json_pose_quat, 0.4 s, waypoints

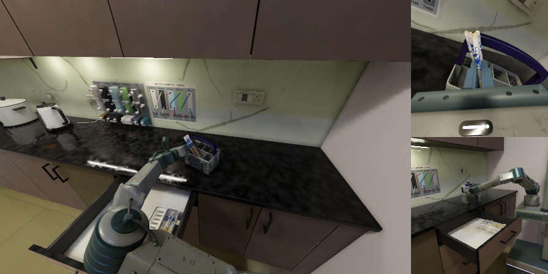R 646 286 1003, 85 -52 -13, -39 -76 52, 6. Base. Camera 12 156 1469, 84 6 -54, 7 -100 0
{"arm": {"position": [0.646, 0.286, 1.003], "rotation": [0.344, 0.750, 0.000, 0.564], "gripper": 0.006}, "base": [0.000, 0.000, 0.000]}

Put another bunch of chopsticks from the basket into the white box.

{"arm": {"position": [0.648, 0.285, 1.001], "gripper": 0.000}}
